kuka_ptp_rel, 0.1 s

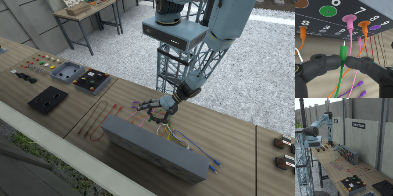R joints -60 63 -3 126 76 -50 55, 494 271 169, 71 -33 -62, 12 -81 58, 6, tips 0 -17 158, 30 95 176, 0 12 160, -30 95 176. Torso joints 821. Camera 781 546 855, -43 -46 -78, -70 71 -3

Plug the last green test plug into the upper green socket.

PTP_REL {A1 -0.49, A2 0.84, A3 -0.67, A4 -0.75, A5 -2.43, A6 -0.83, A7 -0.35}
GRIP(0.0)
